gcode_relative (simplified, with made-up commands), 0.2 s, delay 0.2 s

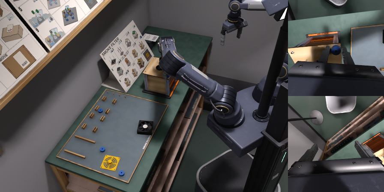R 362 -105 327, 0 0 -100, 0 100 0, 110. L 465 261 174, 0 0 -100, -41 91 0, 37. Base. Camera -674 1019 1345, 64 -33 -70, -52 -85 -7

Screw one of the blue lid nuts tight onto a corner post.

T2 G91 G1 X0.3 Y-0.1 Z-0.2 A0.0 B0.1 C23.1 S36.6
